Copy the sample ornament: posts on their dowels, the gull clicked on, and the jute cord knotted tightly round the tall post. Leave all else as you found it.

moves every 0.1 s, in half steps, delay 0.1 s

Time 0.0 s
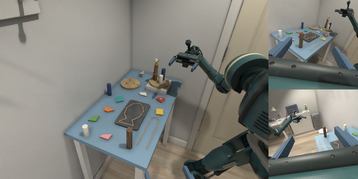C535 R563594441446506416416499554110e646638466 L526620317483507598598504517110e604646254

hold
R500494500 L500494500
R500482500e500482500 L500480500e500482500
R500466500e500464500 L500464500e500464500
R500454500e500456502 L500454500e498456500
R500450500e497456505 L500452500e497456497
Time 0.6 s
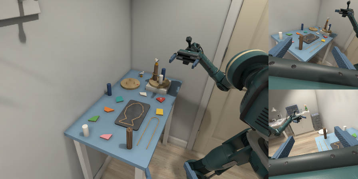C535 R563589441446506416416499554110e646634466 L526614317483507598598504517110e603642254

R500456500e498460501 L500456500e499460498
R500464500e500462498 L500464500e502462500
R500474500e506466493 L500476500e505466503
hold
hold
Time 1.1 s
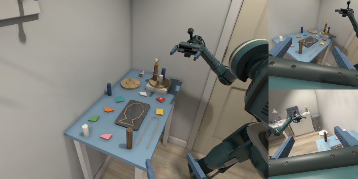C535 R563578441446506416416499554110e646623466 L526604317483507598598504517110e603630253

L500500500
L500496500
hold
B502500499
B511502496
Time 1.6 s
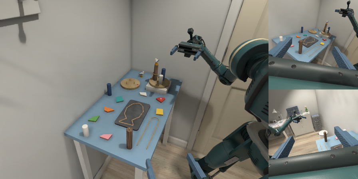C535 R563579441446506416416499554110e646623466 L526604317483507598598504517110e604630254

B525505490
B539507484
B549509479
B554509478
B552509479
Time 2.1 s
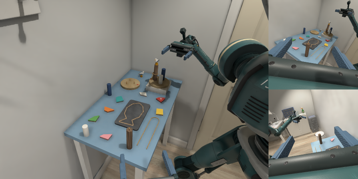C535 R549579442441506419419499559110e636623463 L505604321488507599599504512110e583630253

B545508481
B534506485
B519503492
hold
hold
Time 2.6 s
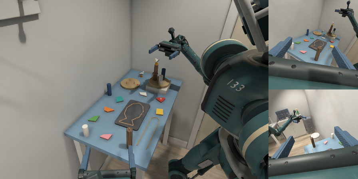C535 R534579444437507423422499563110e620623460 L484605325493507600600504506110e555630254

hold
hold
hold
hold
R487510493503502497500
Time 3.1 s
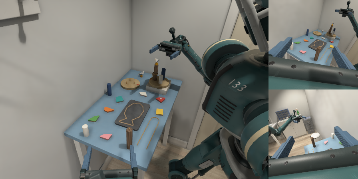C535 R535579444437506423422499563110e621623460 L485604325493507600600504507110e556630254

R471522482504506491493
R452536471508512485500
R437546463511516482493
R427554461511516480500
R424558458512518478495
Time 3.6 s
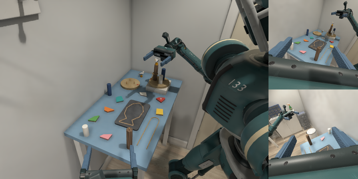C535 R523588437432519429429504570098e621620463 L485604325493507600600504507110e555630254

R422558457512520478500
R424556458512520478495
R429552461511518480500
R437548463511516482500
R444544469510514484495e433434543
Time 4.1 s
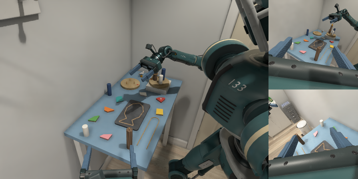C535 R502603425427540444442509581088e612606476 L485604325493507600600504507110e555630254

R448540476510514486500e428486515
R450538477508514485500e423546485
R445540472508514484494e410576463
R435548465509516482500
R428552459511518480495
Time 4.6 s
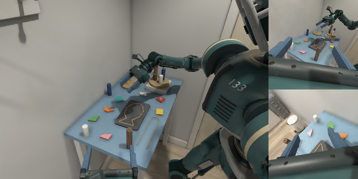C535 R487614417428555457454510588077e591607477 L485604325493507600600504507110e555630254

R427554456514518479500
R427556456514518479495
R427556456512518478500
R428554459512520478495
R428554459512520478500
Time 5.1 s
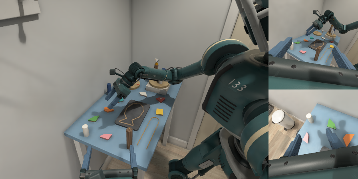C535 R469628406435571474470507595067e562619459 L485604325493507600600504507110e555630254

R430554459512518478495
R435550463511516480500
R446542470510514484500
R460530477507512487500
R476518488
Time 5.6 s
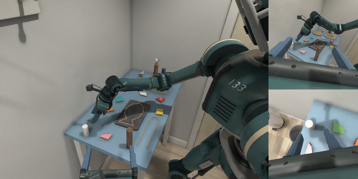C535 R451642395447585492486501599057e541617438 L485604325493507600600504507110e555630254

R491508496500502498500
hold
hold
R491516496e494494499
R480534491e487488493
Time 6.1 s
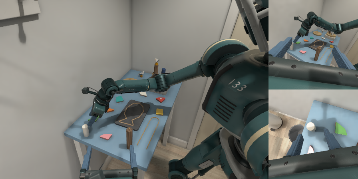C535 R447644393450586495489500599057e538615433 L485604325493507600600504507110e555630254

R472546489e487492480
R468552490498500500495
R471552493
R474548495500500500490
R480536499e488492482
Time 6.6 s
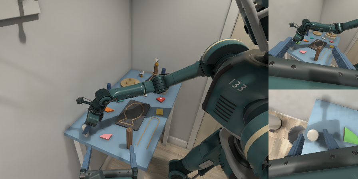C535 R440657390451587494489501599052e535613427 L485604325493507600600504507110e555630254

R485524500
R494512500
hold
R500500500
R500500500500500500460
R500500500500500500460
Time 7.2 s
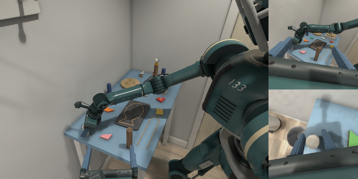C535 R437662390451587494489501599044e533612424 L485604325493507600600504507110e555630254

R500500500500500500460
hold
hold
hold
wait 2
R500482500
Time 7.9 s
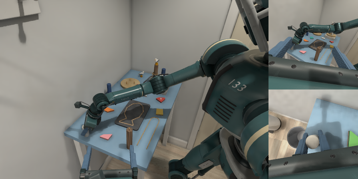C535 R437662390450587494489501599027e533612424 L485604325493507600600504507110e555630254

R501462504500502500500
R507446520500508500500
R518442542500514500500
R530458570500522500500
R539480588500528500500
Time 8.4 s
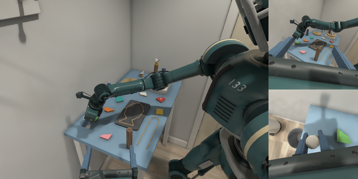C535 R440650396450586498497501600027e533611430 L485604325493507600600504506110e555630254

R543490598500532500500
R545490600500534498500
R547490601500534498500
R545492598500532500500e543508548
R545494598500532500500
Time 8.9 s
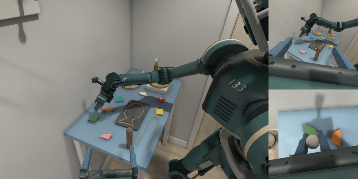C535 R450647421452587512525501597027e544613447 L485604325493507600600504506110e555630254

R545496598502532500500
R545496598502532499500
R547498601500534498500
R547500601500534500500
R547500599500532500500
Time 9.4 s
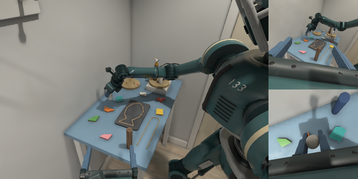C535 R464646452459587528556500583027e556612460 L485604325493507600600504506110e555630254

R548500597500532500500
R548498597502532500500
R548498597502532499500
R547500599500534498500
R547500599500534500500
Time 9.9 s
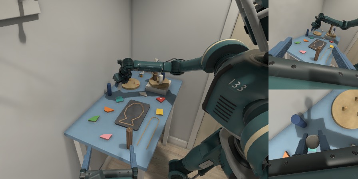C535 R477646479469587539579500562027e566609469 L485604325493507600600504507110e555630254

R548498597502532500500
R549498597502532500500e525490515
R548498597500532500500
R547500592500530500500
R543498583502528500500
